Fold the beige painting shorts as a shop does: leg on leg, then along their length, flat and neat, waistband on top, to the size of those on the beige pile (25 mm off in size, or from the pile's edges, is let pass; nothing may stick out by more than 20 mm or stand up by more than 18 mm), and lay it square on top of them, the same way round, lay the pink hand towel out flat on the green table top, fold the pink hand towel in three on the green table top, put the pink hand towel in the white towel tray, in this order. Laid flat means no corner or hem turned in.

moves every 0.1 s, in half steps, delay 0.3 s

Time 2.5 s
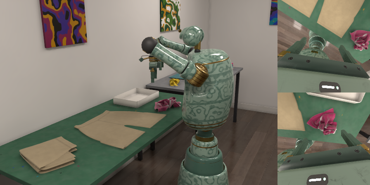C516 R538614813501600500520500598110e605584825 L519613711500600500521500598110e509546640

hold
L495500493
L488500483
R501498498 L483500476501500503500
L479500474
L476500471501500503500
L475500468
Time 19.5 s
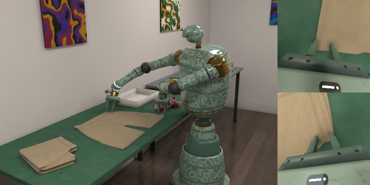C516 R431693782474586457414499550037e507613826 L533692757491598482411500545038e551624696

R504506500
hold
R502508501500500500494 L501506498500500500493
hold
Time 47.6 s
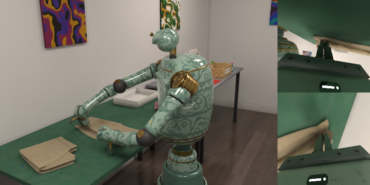C516 R390687706481567572431439539007e461617691 L467689641544553573414500551004e499646556

R500500500 L492506476
L492508474
L492508474
L493508477
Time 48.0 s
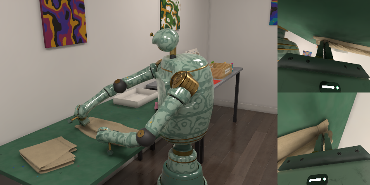C516 R390687707481567572432439539007e461617691 L466689638544552573414500551004e499646555

L495508482
L496508485
hold
hold
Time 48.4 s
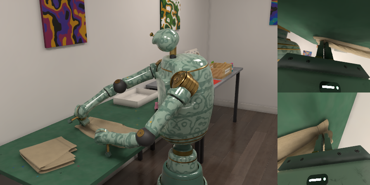C516 R391687706481567571431439539007e461617691 L464689634544552573414500551004e499644553

hold
R500494504 L503498499
R502490505 L504490502498502499500
R503488508502498501500 L505484507
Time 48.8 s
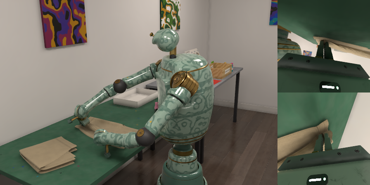C516 R391687706481567571431439540007e461617691 L464689632544552573414500551004e498644552

R503486508 L506478510501502498500
R504486511 L506476510504500497500
R504488511503502499500 L506476512
R504488511504504497500 L506476514
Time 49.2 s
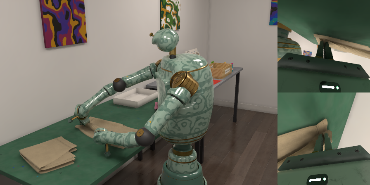C516 R391686707481567572431439539007e460615695 L464687633544552573415500552004e498643552

R505488509503504495500 L507474517504502497500
R506486512503502495500 L509472518
R507484512504502495500 L510470520504500497500
R508484515504504495500 L512470526504500497500
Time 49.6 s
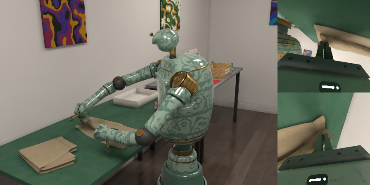C516 R392683709482566573431439539007e459613697 L465682635545551573415501552004e498643552

R507484512503504495500 L513468528505500498500
R508484515503504493500 L514464531505500498500
R510484516505504494500 L516464532504500497500e504508515
R509482518505506494500 L517462535504500497500
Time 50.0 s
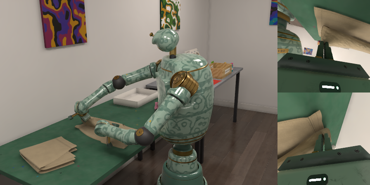C516 R393680711487565575430441539007e459612698 L467676640546548574415501552004e497643553

R509482518503506493500 L519460538506500496500
R509482518506506492500 L520460541506500496500
R510482520506506492500 L521460543506500496500
R511482519504506491500 L521460543506500496500
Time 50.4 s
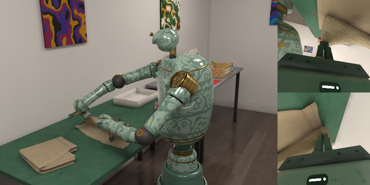C516 R395677715493563577428443540007e458611699 L470668647547545576415501552004e498644556

R510480520506506492500 L522462546506500496500
R511482519506506492500 L524462547506500496500
R511484519505506494500 L523464544505500498500
R511484519505506494500 L521464543505500498500
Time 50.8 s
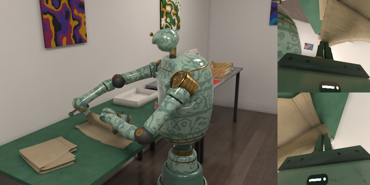C516 R397673719500561579426446541007e458610699 L475659657548540578415501552004e497645560

R512484517506504492500 L522464542506500496500
R510484516506504492500 L523466540506500496500
R510484516506506492500 L521470539506500496500
R511486514506504492500 L519470538512500494500
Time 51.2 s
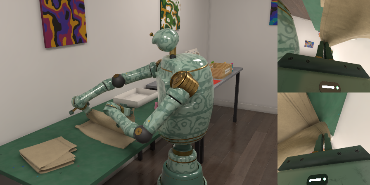C516 R399669723507557582425449543007e458610699 L480651667549536579415501553004e496646567

R512488512505504494500 L518470535515500492500
R510488511504504495500 L518474531513500491500e518518531
R508488511505504494500 L517476530512500493500
R508488511505504494500 L516478527512500493500
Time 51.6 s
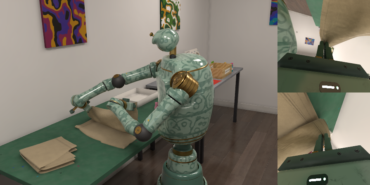C516 R401666726514553584424452543007e458610699 L484644676551529581415501553004e497647573

R508490511504504495500 L515480525512498494500
R506492510504502495500 L516482523512498494500
R508492506504502495500 L514482522510500494500
R506492505504502497500 L511484519509500495500
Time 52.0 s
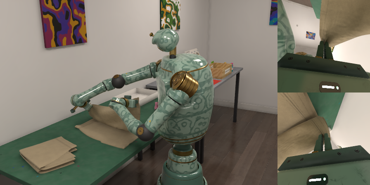C516 R403664729519549585423454544007e458610698 L487639682552518583415501553004e500650580

R505494507504502497500 L512486517509500495500
R505494507504502497500 L512488517507500495500
R506494505502502496500 L510488516506500496500
R506494505502502496500 L508490515506500496500
